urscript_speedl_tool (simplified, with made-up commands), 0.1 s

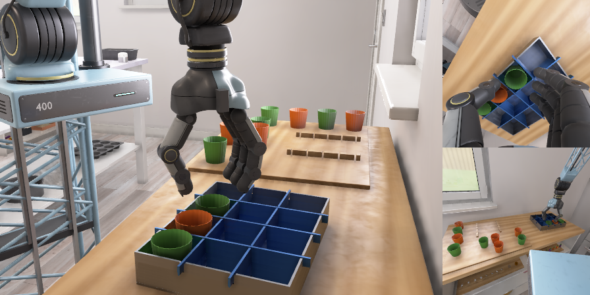R -16 258 680, 2 100 1, 93 -3 37, 65, tips 0 -45 176, 30 43 178, 0 43 178, -30 42 178. Camera 356, 0 29 96, 100 0 0

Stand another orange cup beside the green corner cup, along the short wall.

speedl(in_tool([0.160, 0.112, -0.046, 0.00, 0.00, 0.00]), a=5)
rq_move(146)
set_thumb([0.000, 0.000, 0.000])
set_index([0.000, 0.000, 0.000])
set_middle([0.000, 0.000, 0.000])
set_ring([0.000, 0.000, 0.000])
